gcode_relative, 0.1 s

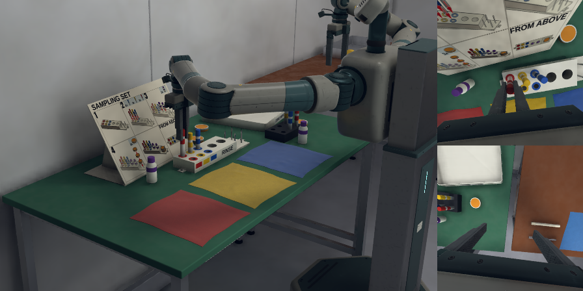R 419 -429 259, 0 0 -100, 0 -100 0, 128. L 561 444 120, -1 0 -100, 0 -100 0, 18. Base. Camera -820 2006 899, 57 -73 -36, -79 -62 1

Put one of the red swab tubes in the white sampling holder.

T2 G91 G1 X-0.1 Y0.4 Z-5.8 A0.0 B0.0 C0.0 S11.8
